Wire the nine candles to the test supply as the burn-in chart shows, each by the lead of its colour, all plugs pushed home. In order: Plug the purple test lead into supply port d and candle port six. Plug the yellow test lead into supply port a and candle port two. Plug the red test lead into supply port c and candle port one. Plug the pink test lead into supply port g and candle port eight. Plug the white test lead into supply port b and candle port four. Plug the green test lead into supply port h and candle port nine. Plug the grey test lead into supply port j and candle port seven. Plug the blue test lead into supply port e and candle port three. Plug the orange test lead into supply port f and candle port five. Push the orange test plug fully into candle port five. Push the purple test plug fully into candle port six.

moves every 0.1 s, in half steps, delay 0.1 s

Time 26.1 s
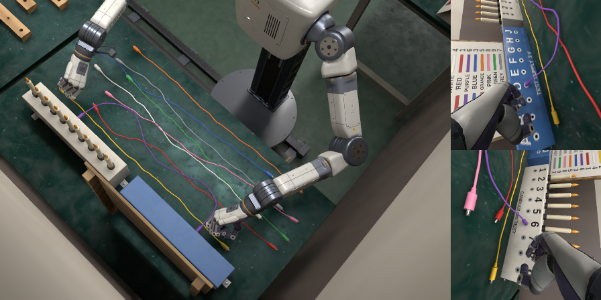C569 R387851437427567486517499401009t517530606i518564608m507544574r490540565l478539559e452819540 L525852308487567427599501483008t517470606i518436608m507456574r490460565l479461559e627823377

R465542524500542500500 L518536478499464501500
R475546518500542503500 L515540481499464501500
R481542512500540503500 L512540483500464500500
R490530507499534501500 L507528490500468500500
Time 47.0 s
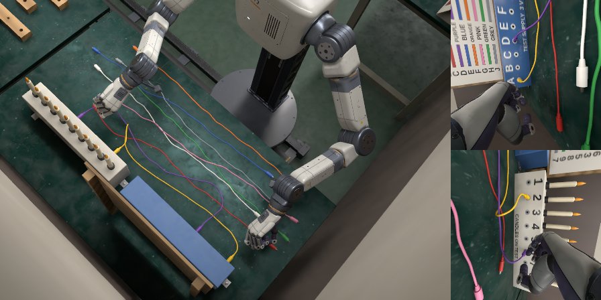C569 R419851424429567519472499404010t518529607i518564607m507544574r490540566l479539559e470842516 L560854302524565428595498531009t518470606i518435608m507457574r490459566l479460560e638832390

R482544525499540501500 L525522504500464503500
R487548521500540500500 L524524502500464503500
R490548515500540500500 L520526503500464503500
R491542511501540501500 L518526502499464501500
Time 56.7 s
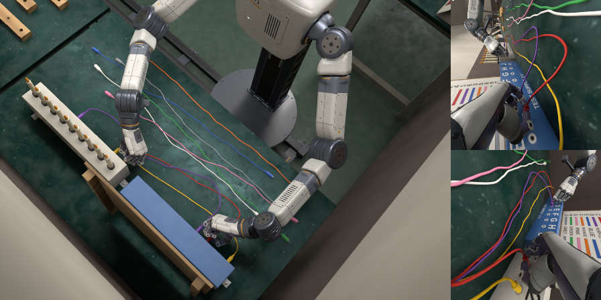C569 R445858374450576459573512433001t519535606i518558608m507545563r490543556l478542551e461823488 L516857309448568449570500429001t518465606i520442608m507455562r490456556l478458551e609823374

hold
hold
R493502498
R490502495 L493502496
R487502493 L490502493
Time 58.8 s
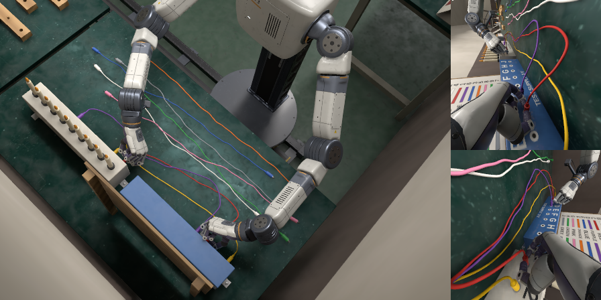C569 R445857374444567452573512432004t521533607i518559608m507545563r490543555l478542551e462825491 L513857306447567448570500429001t519465605i520442608m507455562r490457555l478458551e605822374

R497504497t500500499
Rt498501500i500501500m500499505r500498503l501498503
Rr500497503l500499502
Rm500499505r500498503
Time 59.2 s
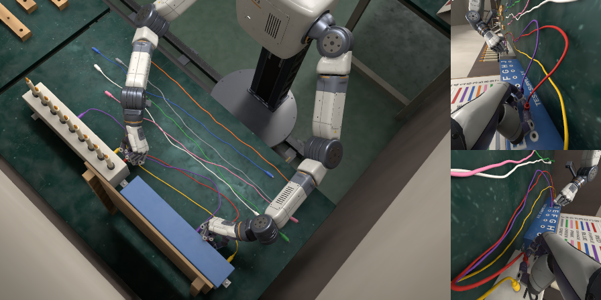C569 R445857375443566451573512433004t520533606i518560608m507545566r490542557l478541552e462827493 L513857306447567448570500429001t519465605i520442608m507455562r490457555l478458551e605822374

Rr500500502l500500502
Rl501499502
Rr500500501l501499502
Rr500500501
hold
R495508494
R496510493
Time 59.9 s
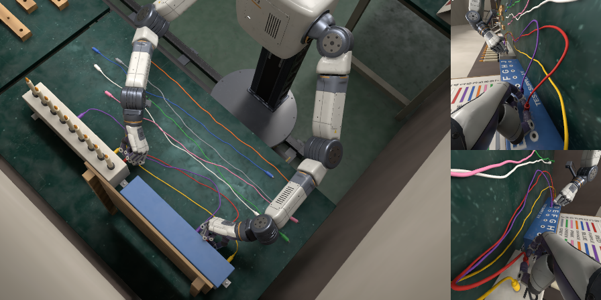C569 R445857375443566451573512433004t519533607i518560608m507544569r490541561l478540555e462827493 L513857306447567448570500429001t519465605i520442608m507455562r490457555l478458551e605822374

hold
hold
hold
Rt500500499
hold
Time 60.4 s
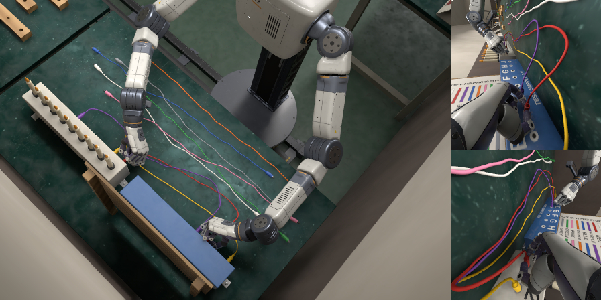C569 R445858374443566451573512433004t519533607i518560608m507544569r490541561l478540555e462827492 L513857306447567448570500429001t519465605i520442608m507455562r490457555l478458551e605822374

hold
Rt498505500i500495500m499500505r500499505l501499505
hold
Rt499500501i501495500r500500504
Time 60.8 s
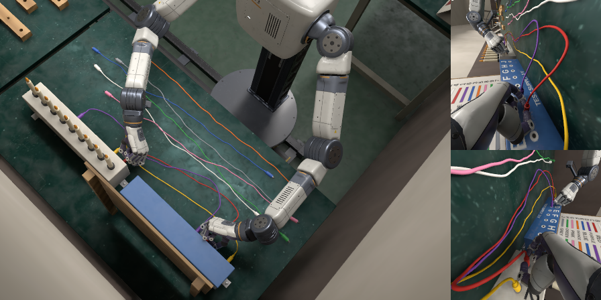C569 R445858374443566451573512433003t519534606i518559608m507544570r490540562l478539556e462827492 L513857306447567448570500429001t519465605i520442608m507455562r490457555l478458551e605822374

Rt500504497i501494496m500500501r500501500l500501500
Rt501511493i502488492m500500497r500500497l500500497
Rt502518489i503485489r500500497
Rt502517490m500500497r500500497l501500497
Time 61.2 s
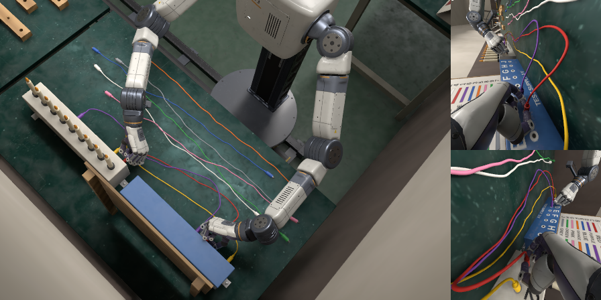C569 R445858374443566451573512433001t518535606i518557608m506544573r490540564l479539559e462827492 L513857306447567448570500429001t519465605i520442608m507455562r490457555l478458551e605822374

Rt502518490i504483489m500500497r500500497l501501497
Rm500500497
Rm500500497r500500497l500500498
R494506497m500500497l500500498
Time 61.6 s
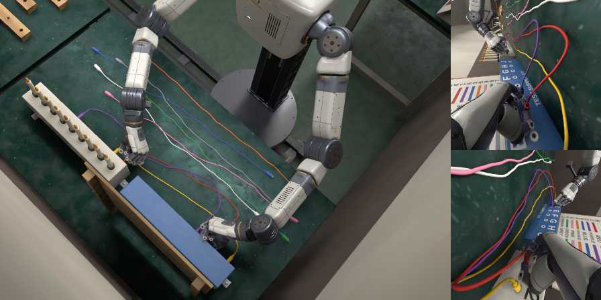C569 R445858374443566451573512433001t518535606i518557608m506544569r490540560l479540555e462827492 L513857306447567448570500429001t519465605i520442608m507455562r490457555l478458551e605822374

Rm500500497r500501497l500500498
hold
R494504497m500501497l500501498
hold
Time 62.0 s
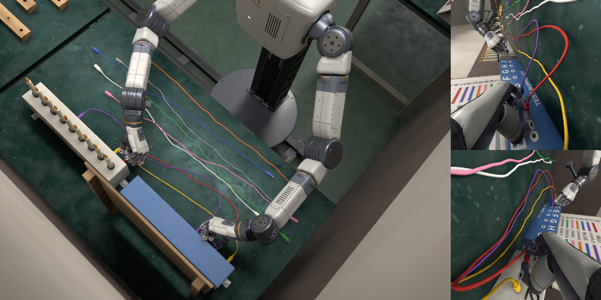C569 R445858374443566451573512433001t518535606i518557609m506544564r490541557l479540552e462827492 L513857306447567448570500429001t519465605i520442608m507455562r490457555l478458551e605822374

Rr499501499l500501499
R492504494
R489504491
R485504490r500502499l500501500
R482504487499502501500
R481504485
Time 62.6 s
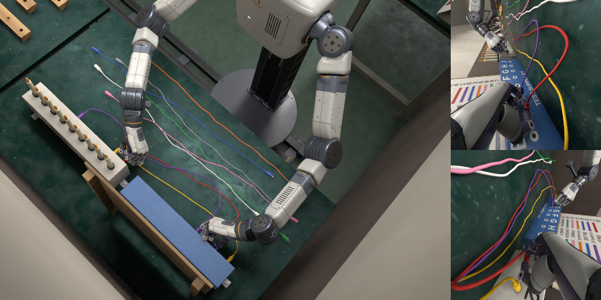C569 R445858374444566451573512433001t518535606i518558608m506545563r490542556l478541551e462826492 L513857306447567448570500429001t519465605i520442608m507455562r490457555l478458551e604822373

R479504484
R478502485
hold
hold
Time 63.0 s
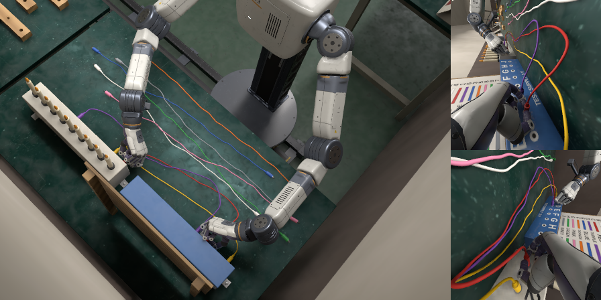C569 R444859373443566451573513433000t521537605i518557608m506545563r490543556l478542551e462826491 L513857306447567448570500429001t519465605i520442608m507455562r490457555l478458551e604822373

hold
R489502494t499508496i502491495
R496504498t500499500i500499500
R500502503501500499500t500498500i500502500
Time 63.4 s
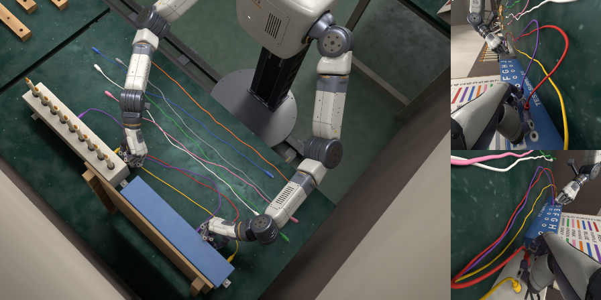C569 R444858373443565451573513432000t521536605i519558608m506545563r490543556l478542551e462826491 L513857306447567448570500429001t519465605i520442608m507455562r490457555l478458551e605822374

R501502507t500498500
R501502504
hold
hold
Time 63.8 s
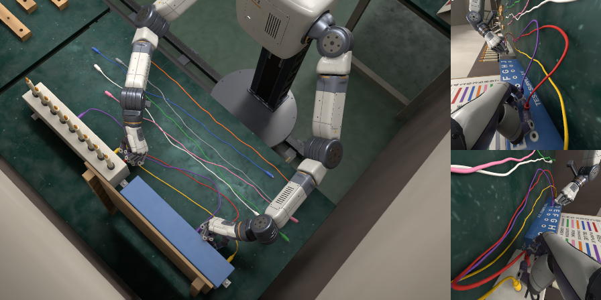C569 R445858374443566451573513433003t521534605i518560608m506545563r490543556l478542551e462827492 L513857306447567448570500429001t519465605i520442608m507455562r490457555l478458551e605822374

hold
hold
R500504497
R502504496t501500500
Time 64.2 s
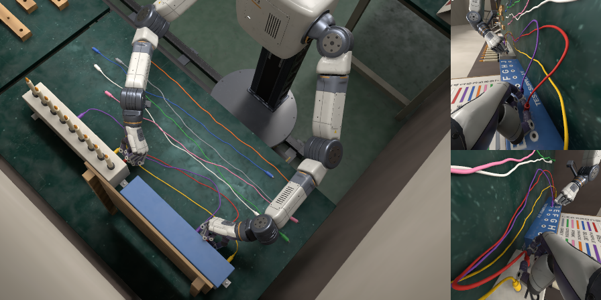C569 R445858374443566451573513433003t521534605i518560608m506545563r490543556l478542551e462827492 L513857306447567448570500429001t519465605i520442608m507455562r490457555l478458551e605822374

hold
hold
Rt496499502i501495500m500499512r500497510l501497509
hold
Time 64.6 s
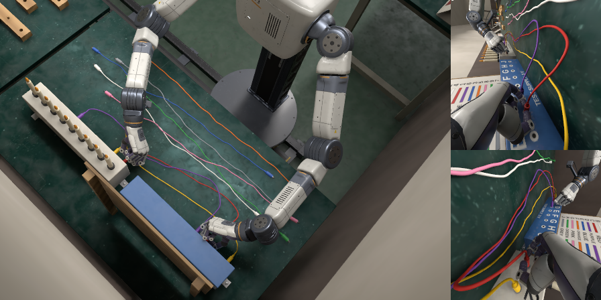C569 R445858374443566451573513433003t522534605i518560608m506545563r490543556l478542551e462827492 L513857306447567448570500429001t519465605i520442608m507455562r490457555l478458551e605822374

Ri500499499m500500509
Rt499508496i500495496m500500501r500500501l500500501
Rt501515492i502490493m500500497r500500497l501500497
Rt502519489i503485490
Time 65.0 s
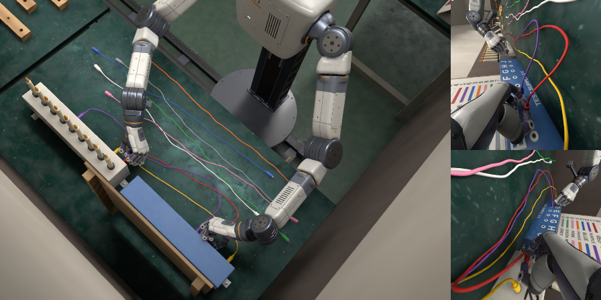C569 R445858374443566451573513433001t518534606i518557608m506543574r490540565l479539559e462827492 L513857306447567448570500429001t519465605i520442608m507455562r490457555l478458551e605822374

Rt502517490m500500497r500500497
Rt502513493i501488493m500500497r500500497l501500497
Rt501509496i500492496m500500497
Rt501508496m500500497r500500497
